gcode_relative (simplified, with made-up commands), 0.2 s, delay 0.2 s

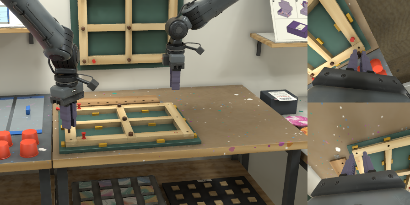R 132 -251 107, 0 0 -100, -93 36 0, 26. L 9 193 82, 0 -1 -100, -50 86 0, 13. Base. Camera -1243 595 608, 83 -46 -33, -48 -88 2

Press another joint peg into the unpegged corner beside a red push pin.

T2 G91 G1 X-2.4 Y-2.3 Z-10.0 A0.0 B0.0 C0.0 S0.4
